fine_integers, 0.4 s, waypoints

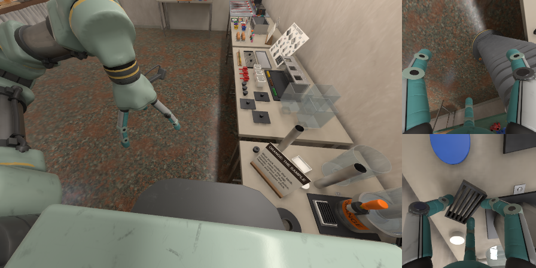R 131 -762 864, 1 0 -100, 66 75 0, 52, tips 0 -40 147, 25 19 145, -25 19 144. L 337 182 1222, 0 0 -100, 0 -100 0, 142, tips 0 82 147, 71 -41 147, -71 -41 147. Base. Camera 98 4 1524, 58 6 -81, 10 -100 0
13106,-76202,86378,11041,29359,20,5224,0,-4044,14652,2454,1877,14451,-2478,1867,14434,33721,18171,122180,-31414,-6,46,14210,0,8201,14657,7110,-4105,14652,-7108,-4108,14652,0,0,0

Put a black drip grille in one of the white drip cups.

13408,-76091,97182,10077,29728,23,5430,0,-3512,14557,3133,1480,14590,-3222,1565,14618,33687,18204,122185,-31429,2,19,14210,0,8202,14656,7110,-4105,14652,-7108,-4108,14652,-1,5,3
